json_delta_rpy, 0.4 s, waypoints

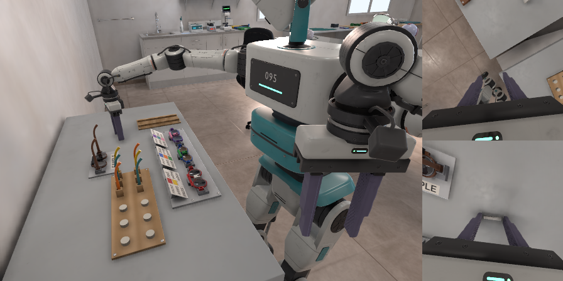R 524 -571 14, 0 0 -100, 6 -100 0, 62. L 320 370 220, 0 0 -100, 87 -50 0, 60. Base. Camera 604 541 534, -39 -79 -48, -89 46 -3

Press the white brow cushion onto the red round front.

{"right": {"position": {"x": -0.1, "y": 0.0, "z": 0.1}, "rotation": {"roll": -0.1, "pitch": 0.0, "yaw": 0.6}, "grip": 0.30}, "left": {"position": {"x": 0.4, "y": 0.5, "z": 0.1}, "rotation": {"roll": 0.0, "pitch": 0.0, "yaw": -0.5}}}
